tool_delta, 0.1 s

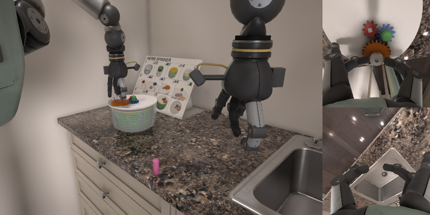R 139 187 370, -2 100 1, -1 -1 100, 30, tips 0 -25 129, 23 103 129, 0 22 131, -23 102 130. L -173 241 887, 0 100 1, 45 0 -89, 31, tips 0 26 128, 23 -89 140, 0 -23 130, -23 -78 145. Base. Camera 386, -1 31 95, 100 2 0

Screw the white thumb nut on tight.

R500500500500500500501t500500500i500500500m500500500r500501499 L500500501500500500501t500500500i500493495m500500500r500486492 B500500500
